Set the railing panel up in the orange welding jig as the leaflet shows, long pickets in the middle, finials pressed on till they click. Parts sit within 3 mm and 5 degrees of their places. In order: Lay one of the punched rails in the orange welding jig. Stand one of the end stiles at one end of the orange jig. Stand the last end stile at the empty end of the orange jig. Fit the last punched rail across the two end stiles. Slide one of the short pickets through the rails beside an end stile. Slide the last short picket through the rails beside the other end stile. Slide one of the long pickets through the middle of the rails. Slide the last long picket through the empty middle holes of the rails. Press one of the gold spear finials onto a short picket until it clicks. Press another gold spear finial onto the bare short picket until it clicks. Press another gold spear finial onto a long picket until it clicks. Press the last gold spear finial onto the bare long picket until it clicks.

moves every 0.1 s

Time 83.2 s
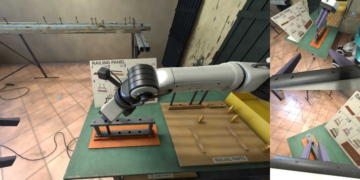C539 R474585319452581532555500584028e582531299 L414575288556571543561500421128e373544186

R546487517500510500500
R551491521500512500500
R552493522500512499500
R551494522500512499500e533496481
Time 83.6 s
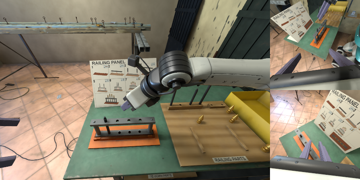C539 R495580327457581539568500573032e598529292 L414575288556571543561500421128e373544186

R551495521500513500500e532497479
R552495521499513500500e530498478
R552495522499512499500
R551495522500512499500
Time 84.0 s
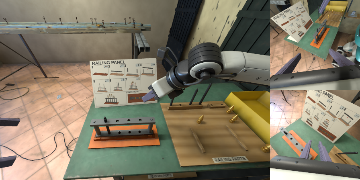C539 R517578336466582546581501559032e612529282 L414575288556571543561500421128e373544186

R551495522500513500500
R552494521500513500500
R552494521500512499500
R552494521500512499500
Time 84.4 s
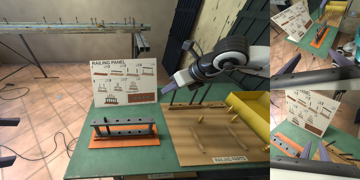C539 R540575345475582552590500543032e621530273 L414575288556571543561500421128e373544186

R551495521500513500500
R552497521500513500500
R552500521500513499500e509500487
R551505520500513499500e507500489
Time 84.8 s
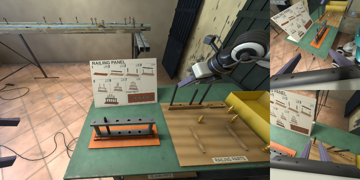C539 R563574354485582555597501526032e626531266 L414575288556571543561500421128e373544186

R550511520501513500500
R547519518501511500500
R542523515500509499500
R531521511500507499500
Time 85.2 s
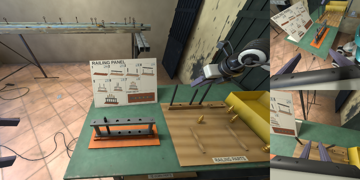C539 R583581362494582557600500509032e629534262 L414575288556571543561500421128e373544186

R520515507500505500500
R509508503
R503503501
hold
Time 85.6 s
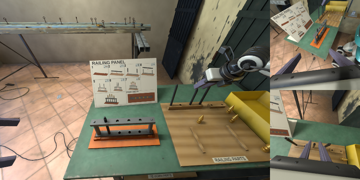C539 R588586364497582557600501505032e629535261 L414575288556571543561500421128e373544186

hold
R499507503
R499515506
R499519507
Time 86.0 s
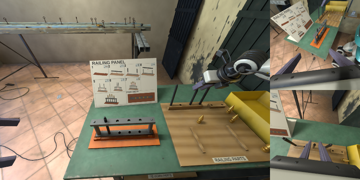C539 R588590366497582557600500505032e629536262 L414575288556571543561500421128e373544186

R500518506
R500511504
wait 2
R500500499500500500468
hold
